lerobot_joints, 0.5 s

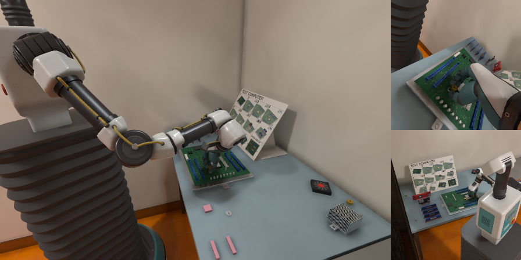R joints 18 36 78 74 -95 -84, 421 -371 56, 1 3 -100, 15 99 3, 14, tips 15 31 124, 24 59 126, 6 61 125, -10 40 66, -21 39 59. Torso joints 424. Base. Camera -21 -825 510, 58 71 -41, 76 -65 -6
{"j1.pos": 17.6, "j2.pos": 36.3, "j3.pos": 78.2, "j4.pos": 73.7, "j5.pos": -94.8, "j6.pos": -83.7, "grip.pos": 14, "thumb_x.pos": 15.2, "thumb_y.pos": 31.4, "thumb_z.pos": 124.1, "index_x.pos": 24.4, "index_y.pos": 59.0, "index_z.pos": 125.7, "middle_x.pos": 6.1, "middle_y.pos": 61.3, "middle_z.pos": 125.3, "ring_x.pos": -9.7, "ring_y.pos": 40.4, "ring_z.pos": 65.8, "little_x.pos": -21.5, "little_y.pos": 38.8, "little_z.pos": 59.1, "t1.pos": 424.1, "forward.pos": 0.0, "left.pos": 0.0, "turn_left.pos": 0.0}

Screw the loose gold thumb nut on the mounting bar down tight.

{"j1.pos": -5.8, "j2.pos": 41.0, "j3.pos": 103.2, "j4.pos": 54.7, "j5.pos": -57.4, "j6.pos": -23.0, "grip.pos": 0, "thumb_x.pos": 16.2, "thumb_y.pos": 47.3, "thumb_z.pos": 119.7, "index_x.pos": 22.2, "index_y.pos": 51.9, "index_z.pos": 122.6, "middle_x.pos": 6.1, "middle_y.pos": 52.7, "middle_z.pos": 122.2, "ring_x.pos": -9.7, "ring_y.pos": 40.4, "ring_z.pos": 61.9, "little_x.pos": -20.5, "little_y.pos": 40.2, "little_z.pos": 55.5, "t1.pos": 424.1, "forward.pos": 0.0, "left.pos": 0.0, "turn_left.pos": 0.0}
